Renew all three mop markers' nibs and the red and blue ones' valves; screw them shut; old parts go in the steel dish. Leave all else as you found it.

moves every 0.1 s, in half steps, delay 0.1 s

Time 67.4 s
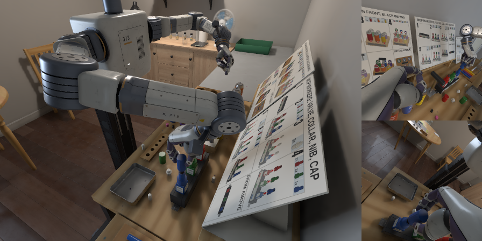C537 R497598339500600500417500556020t515529624i524565625m506564625r490543556l478541551e443534334 L537576451444564448432500573000t533422595i528390621m505460564r491462559l478463555e520542572

R468526468500568500500t499516495i499491497m500491497e442514477
R462544463500586500500e426518474
R462556463502598499500e416522473
R464558466502602499500
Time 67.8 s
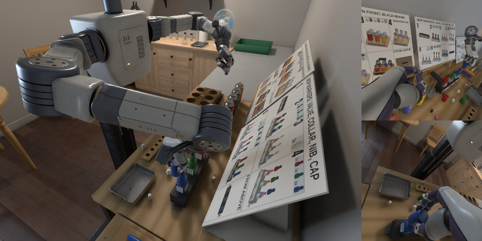C537 R492601334500600500446500584021t514529624i524564625m506564626r490543556l478541551e433536330 L537576451444564448432500573000t533422595i528390621m505460564r491462559l478463555e520542572

R469558470502604499500
R472558473500604500500
R472560473500604500500t502517495e395516493
R473562475499604498500e398514500
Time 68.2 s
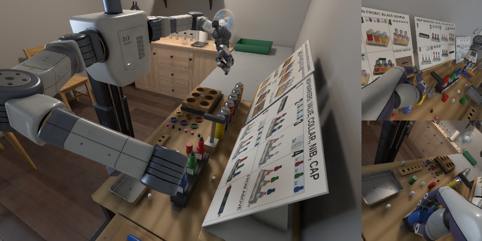C537 R486613328499600500513500599021t513528624i524564625m506564626r490543556l478541551e414542327 L537576451444564448432500573000t533422595i528390621m505460564r491462559l478463555e520542572

R473566475500604497500e401510505
R475570478500602497500
R480566482499590498500
R486562488499572498500
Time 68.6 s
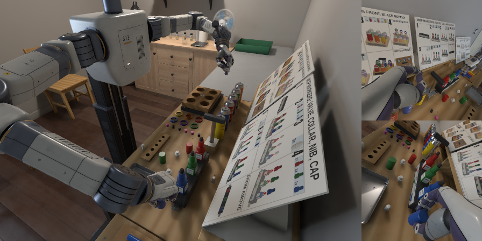C537 R481625323500600501573500568021t514528624i524564625m506564626r490543556l478541551e396544327 L537576451444564448432500574000t533422595i528390621m505460564r491462559l478463555e520542572

R495552493499544498500
R496546498499520498500t503517495
R501530502
R500516500t502513496i498494498m500493497
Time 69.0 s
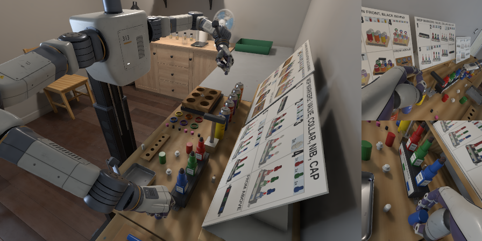C537 R479636322500600501592499539021t514528624i524564625m506564626r490543556l478541551e391546328 L537576451444564448432500573000t533422595i528390621m505460564r491462559l478463555e520542572

Rt500505499i499498499m500498499
R500502500t499499500i500501500m500501500
Rt499497500i501503500m500504500
Rt499495500i501505500m500505500
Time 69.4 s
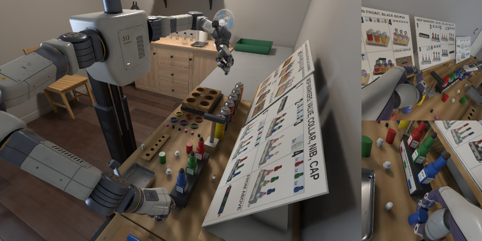C537 R479638322501600501592499539023t515527624i524565625m506565626r490543556l478541551e392547328 L537576451444564448432500574000t533422595i528390621m505460564r491462559l478463555e520542572

Rt500494500i500507500m500508500r500499502l500500503
Rt500496500i500504501m500505500r500498506l500499503
Rt501498500r500498506l501498506
R500492500t501500500i499500500r500500502
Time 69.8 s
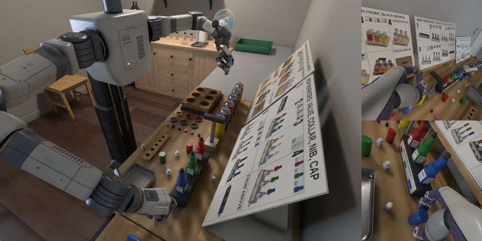C537 R479638322501600501592499539036t514521624i524572625m506572626r490541559l478541553e392547328 L537576451444564448432500574000t533422595i528390621m505460564r491462559l478463555e520542572

R500482500r500499503l500500503
R500468500r500499503l500500502
R500458500
R500452500r500500502
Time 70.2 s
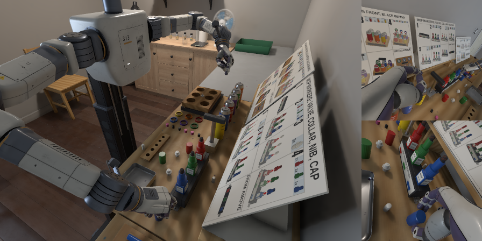C537 R479634322501600500592499539036t515521624i523572625m506573626r490540564l478540558e389545329 L537576451444564448432500574000t533422595i528390621m505460564r491462559l478463555e520542572

R500456500l501500501
R500470500
R500486500
R500496500
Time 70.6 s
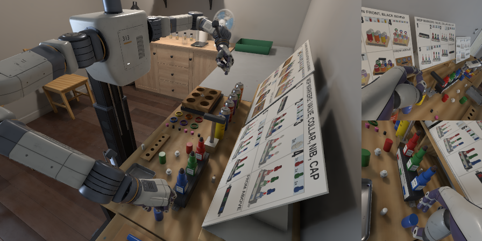C537 R479627322501600500592499539036t515521624i523572625m506573626r490540566l479539559e387544329 L537576451444564448432500574000t533422595i528390621m505460564r491462559l478463555e520542572

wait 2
Rt500499500i500502500m500499499
Rt500492501i499510502m499491495
Rt500480502i496521502m499475477
Rt500472500i494527499m499475462
